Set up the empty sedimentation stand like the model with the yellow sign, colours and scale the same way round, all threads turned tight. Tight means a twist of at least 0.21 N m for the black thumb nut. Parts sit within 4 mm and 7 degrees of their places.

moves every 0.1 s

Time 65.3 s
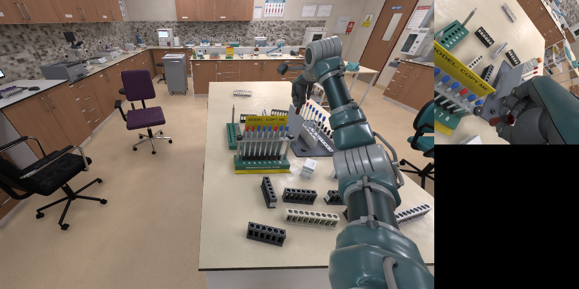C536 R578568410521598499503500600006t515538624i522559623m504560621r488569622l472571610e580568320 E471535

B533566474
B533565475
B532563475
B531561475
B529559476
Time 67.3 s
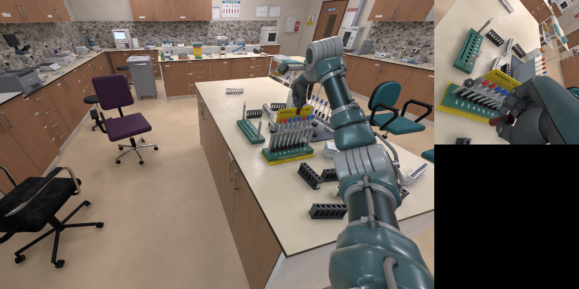C536 R579568410521598499503500600006t515538624i522559623m504560621r488569622l472571610e581568320 E471535

B517498494
B524498492
B530498490
B535498487
B539497486
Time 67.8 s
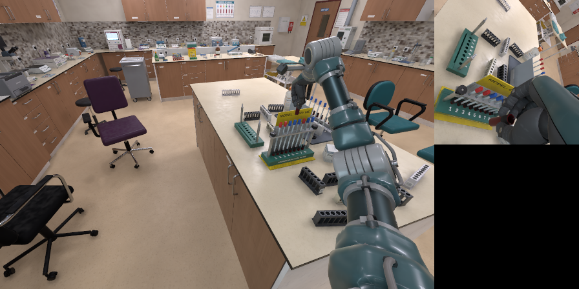C536 R578568411521598499503500600006t515538624i522559623m504560621r488569622l472571610e580568320 E471535

B543496484
B547496483
B550496482
B552496481
B553495481
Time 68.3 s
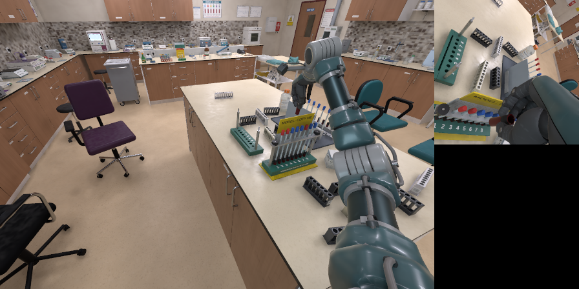C536 R578568410521598499503500600006t515538624i522559623m504560621r488569622l472571610e580568320 E471535

B553495481
B553495481
B551496481
B549496482
B546496483
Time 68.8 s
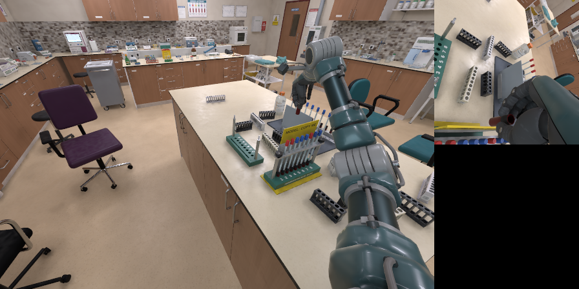C536 R578568410521598499503500600006t515538624i522559623m504560621r488569622l472571610e580568319 E471535

B543496484
B538497486
B533497488
B528498490
B522498492
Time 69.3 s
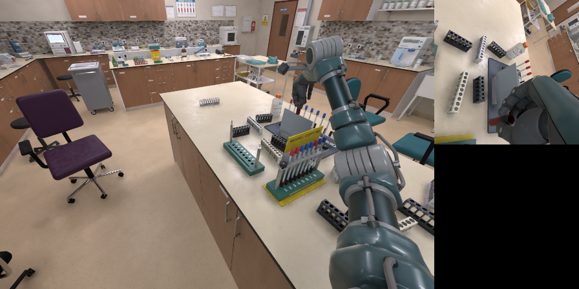C536 R578568410521598499503500600006t515538624i522559623m504560621r488569622l472571610e581568319 E471535

B516499494
B509499497
hold
hold
R493505498500501499500
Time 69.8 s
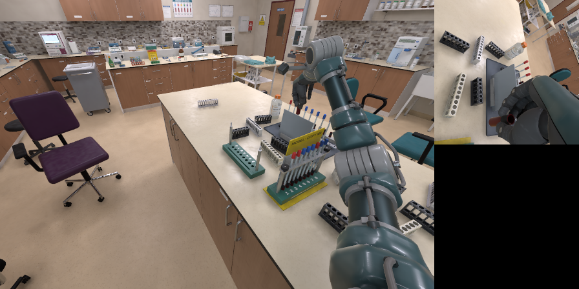C536 R578568410521598499503500600006t515538624i522559623m504560621r488569622l472571610e581568319 E471535

R485512500500503499500
R478519503499504498500
R474522504499506498500
R468527503499507497500
R465531503499508497500
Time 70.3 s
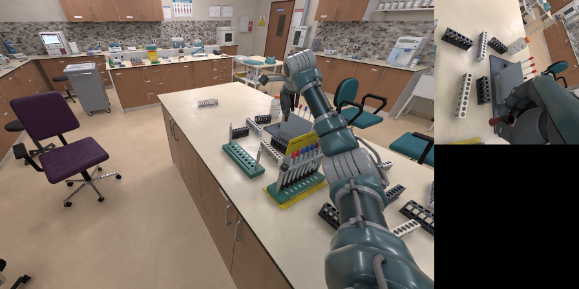C536 R567578412524597496512501599006t515538624i522559623m504560621r488569622l472571610e576573321 E471535

R463533503499508497500
R462533503499508497500
R465531503499507497500
R469528503499507497500
R475522502500505498500
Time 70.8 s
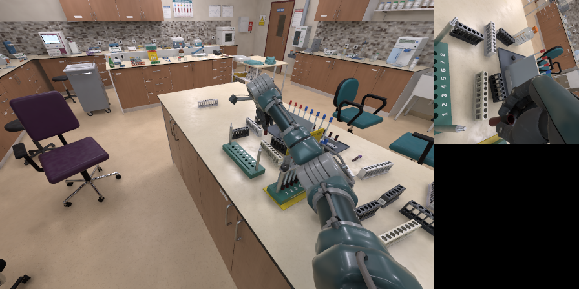C536 R549595414528596491526502597006t515538624i522559623m504560621r488569622l472571610e564580326 E471535

R482515500500504498500
R491508499
hold
R499499498
hold
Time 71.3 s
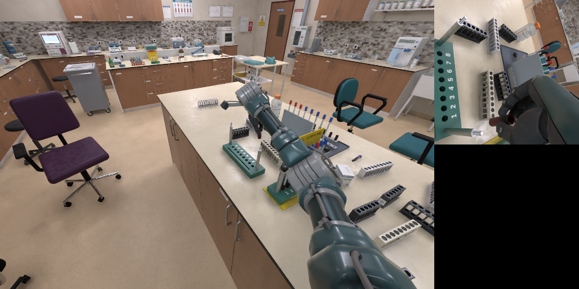C536 R544600415529595490529501596006t515538624i522559623m504560621r488569622l472571610e560582327 E471535

hold
hold
R499499499
hold
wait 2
R500513499
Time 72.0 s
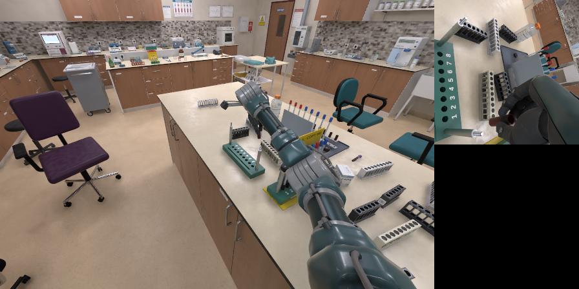C536 R544600415529595490529501596006t515538624i522559623m504560621r488569622l472571610e560582327 E471535

R499528500
R499541501
R498547501
R498550501
R498549501e497514495
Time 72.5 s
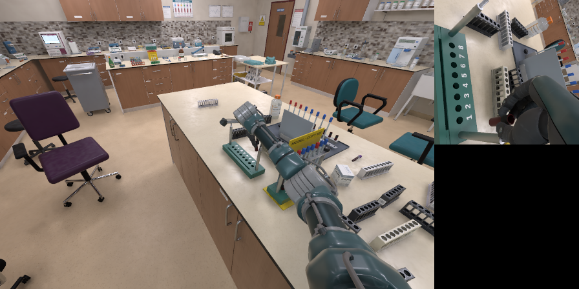C536 R543621417529595489529502596006t515538624i522559623m504560621r488569622l472571610e559591324 E471535

R499546501
R500542500
R499533499
R498524499
R499512499
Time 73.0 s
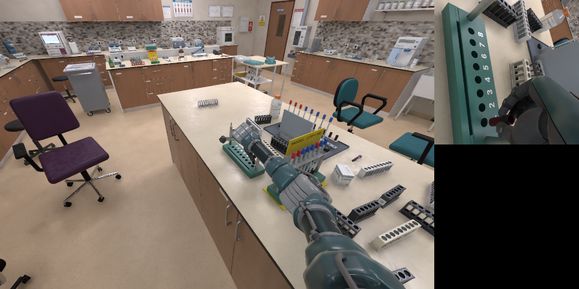C536 R543642418529595490529502596006t515538624i522559623m504560621r488569622l472571610e557596322 E471535

hold
hold
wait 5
R499499498
R498500497500499500500
R497502497
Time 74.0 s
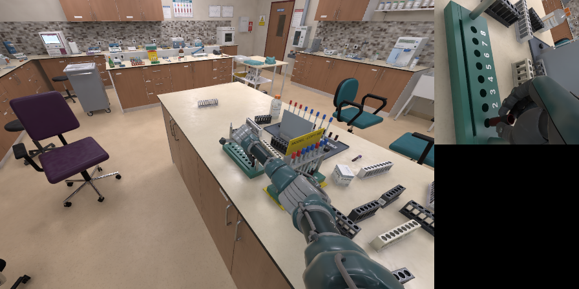C536 R542643418529595490528502596006t515538624i522559623m504560621r488569622l472571610e557597322 E471535

R499502497
R499503498
R499503498
R498503498
R499502498
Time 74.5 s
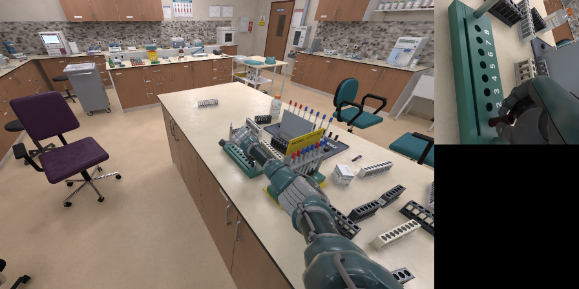C536 R542645418529595490528502596006t515538624i522559623m504560621r488569622l472571610e556598322 E471535

R501502498499500498500
R503502497499500496500
R503503497499500494500
R503503497499500493500
R503503498500500495500
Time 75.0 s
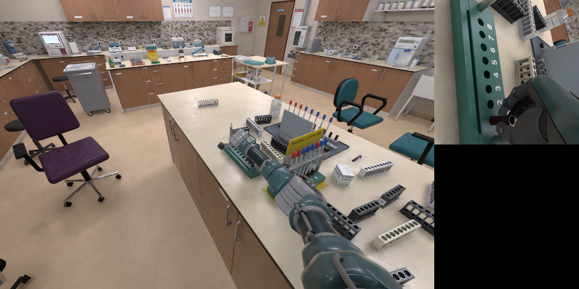C536 R543647417537592488528501596007t515538624i522559623m504560621r488569622l472571610e554598322 E471535

R502504498
R501506498500500499500
R501505498
R501503498
hold
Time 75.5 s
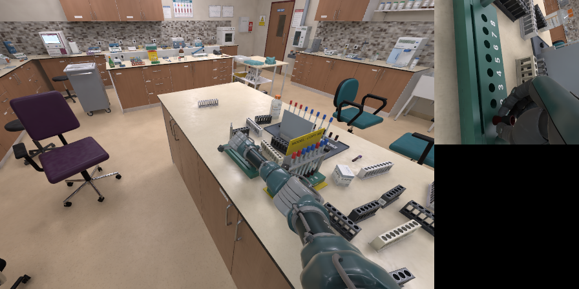C536 R544650417538592488528501596007t514537624i522558623m504560621r488569622l472571610e553598322 E471535

hold
hold
R501499498t500506498i500498499m500497498
R501498498t500501500i500499500m500499500
R501497498t500499500i500501500m500501500r500501500l500501500
R500495498t500499500i500502500m500502500r500502500l500502500
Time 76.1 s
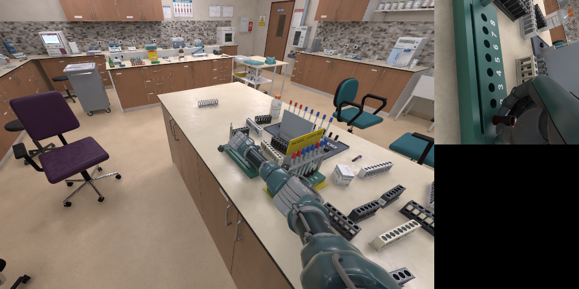C536 R544649417538592488528501596009t514536624i522559623m504561622r488569622l472571610e553598322 E471535

R500492498t500498500i500503500m500502500r500503500l500503500
R499487498t500498500i500503501m500503500r500504500l500504500
R499476498t500497500i500504501m500503500
R499465498t500494500m500504501r500499500l500500499
R499454497t500493500i499503501m500503502r500497500l500497500
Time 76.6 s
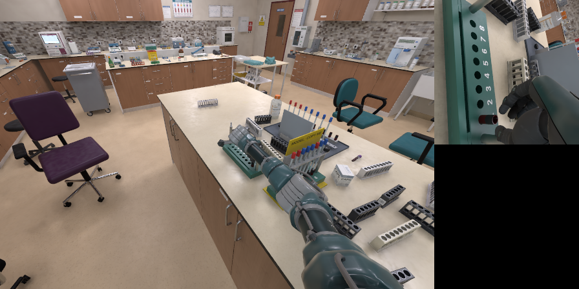C536 R544640417539592488528500596018t514532624i522564624m504565622r488573622l472575609e555596323 E471535

R498448495i499503501m500502503r500496500l500496500
R497446488t501497500r500497500l500497500
R496448480i500502501e514485502
R495451473
R494453469m500501500
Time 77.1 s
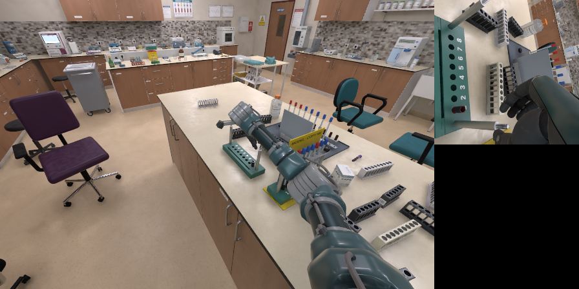C536 R543613410539592489528500596026t515526624i521567625m504567625r488568622l472571609e562588324 E471535

R493456466
R492459464
R493466468
R494473473
R493476477500499500500e512479501
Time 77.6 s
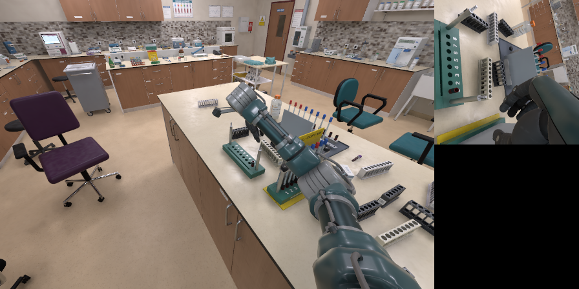C536 R539593394539592489528500596027t515526624i521568626m504568625r488568622l472571609e567585323 E471535

R493475478e524460499
R496476476e525451498
R498484481499501501500e517465497
R499493490e508482498
Re501495500
